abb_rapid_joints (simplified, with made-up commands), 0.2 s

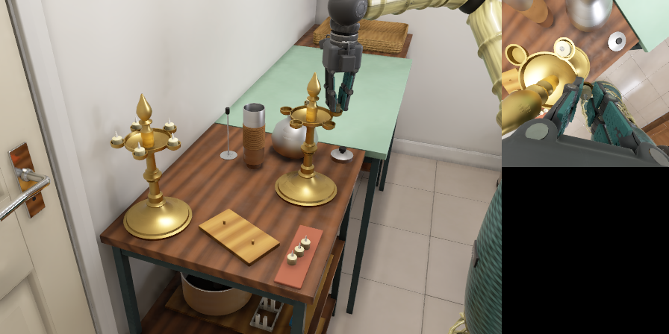R joints 151 53 55 119 127 91 117, 551 -245 258, 0 0 -100, -88 -47 1, 18. Torso joints 397. Camera 411 822 727, 27 -80 -53, -95 -33 0
MoveAbsJ [150.5,53.3,55.4,119.2,126.8,90.6,117.3], v10, fine, tool0;
g_MoveTo 18.4;
Set_torso [396.7];

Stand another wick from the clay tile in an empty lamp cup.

MoveAbsJ [150.3,53.5,55.1,119.6,126.3,90.0,117.5], v40, fine, tool0;
g_MoveTo 17.4;
